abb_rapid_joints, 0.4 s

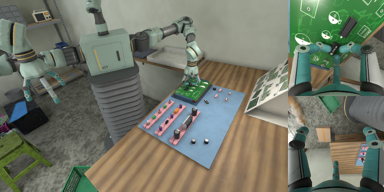R joints 111 58 -75 122 -119 144 103, 354 -281 318, 0 0 -100, 0 100 0, 142, tips 0 -82 147, 71 41 147, -71 41 147. L joints 72 110 -96 132 -125 84 -88, 190 496 46, -3 1 -100, 5 -100 -1, 22, tips 0 18 131, 19 -11 132, -15 -6 130. Torso joints 335. Base. Camera 955 -1 624, -79 16 -59, 28 95 -12
T_ROB_R: MoveAbsJ [111.0,58.4,-75.3,121.6,-118.7,143.7,103.2], vmax, fine, tool0;
T_ROB_R: g_MoveTo 142.1;
T_ROB_R: Set_thumb [0.0,-81.8,146.7];
T_ROB_R: Set_index [70.7,40.8,146.7];
T_ROB_R: Set_middle [-70.7,40.8,146.7];
T_ROB_L: MoveAbsJ [72.4,110.3,-95.8,132.2,-125.1,84.1,-87.8], vmax, fine, tool0;
T_ROB_L: g_MoveTo 21.6;
T_ROB_L: Set_thumb [0.0,18.3,131.5];
T_ROB_L: Set_index [18.8,-11.1,131.9];
T_ROB_L: Set_middle [-15.1,-6.1,130.4];
Set_torso [334.9];
Set_base [0.0,0.0,0.0];

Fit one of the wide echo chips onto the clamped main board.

T_ROB_R: MoveAbsJ [111.1,58.3,-75.3,121.4,-118.7,143.8,103.1], vmax, fine, tool0;
T_ROB_L: MoveAbsJ [74.0,110.4,-94.7,130.5,-123.5,84.7,-90.4], vmax, fine, tool0;
T_ROB_L: g_MoveTo 23.3;
T_ROB_L: Set_thumb [0.0,19.3,132.4];
T_ROB_L: Set_index [17.3,-10.1,132.4];
T_ROB_L: Set_middle [-17.4,-9.6,132.5];
Set_torso [334.1];
Set_base [0.0,0.1,0.0];
